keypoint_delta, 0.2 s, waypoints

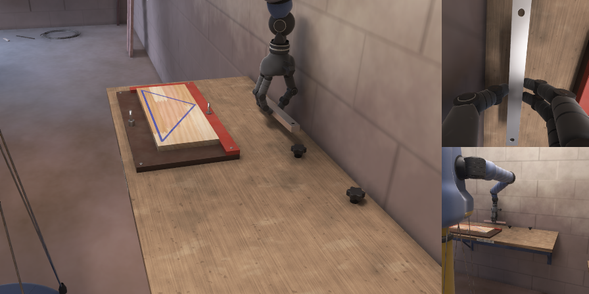R 182 582 1350, -1 100 0, -94 -1 -34, 22, tips 0 -22 175, 15 22 177, -15 22 177. Base. Camera 1475, 1 48 88, 100 -2 0

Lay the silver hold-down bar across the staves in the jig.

R456471498486501490511501512t500527488i500479492m500478491 B500500500
